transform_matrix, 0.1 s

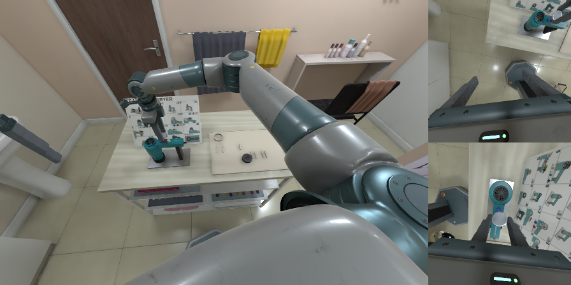R 651 18 1054, -1 0 -100, 94 -34 -1, 44. L 463 330 1275, 0 0 -100, 0 -100 0, 128. Base. Head -24 52. Camera 125 -28 1582, 56 -25 -79, -40 -91 0
right matrix: 0.336 0.942 -0.008 0.651 0.942 -0.336 -0.002 0.018 -0.004 -0.007 -1.000 1.054; gripper: 0.044
left matrix: 1.000 0.001 -0.001 0.463 0.001 -1.000 -0.001 0.330 -0.001 0.001 -1.000 1.275; gripper: 0.128
base: 0.000 0.000 0.000
head: -0.416 0.905

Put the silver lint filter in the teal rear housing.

right matrix: 0.335 0.942 0.001 0.664 0.942 -0.335 0.002 0.073 0.002 0.000 -1.000 1.052; gripper: 0.034
